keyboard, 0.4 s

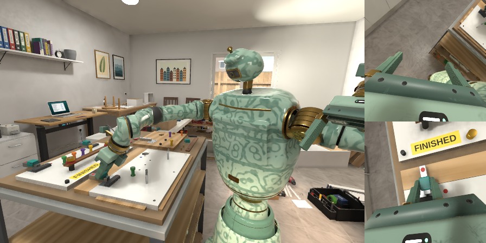R -280 311 586, -52 84 14, 27 1 96, 25. L 295 122 324, -57 81 -15, -24 1 97, 110. Base. Camera 376, 0 20 98, 100 -2 0

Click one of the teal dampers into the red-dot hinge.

R> a2 f8 x24
